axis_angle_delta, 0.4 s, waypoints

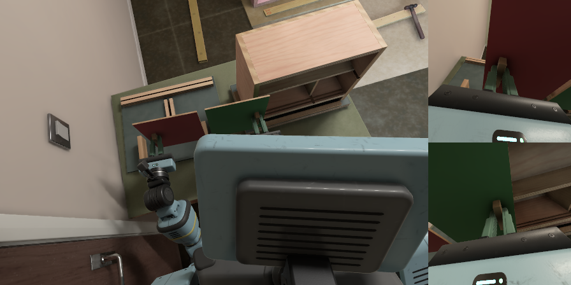R 509 -113 230, 98 -11 -18, -11 -99 0, 13. L 550 244 231, 98 -12 -18, -12 -99 -1, 13. Base. Camera 194 64 1024, 33 -1 -94, -30 -95 -9

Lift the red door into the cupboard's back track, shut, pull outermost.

right position: -0.1 0.0 0.1; rotation: 0.74 -0.67 0.03 0.3; gripper: 0.0
left position: -0.1 0.0 0.1; rotation: -0.85 -0.53 0.03 0.2; gripper: 0.0
base: -1.9 -6.7 -0.7
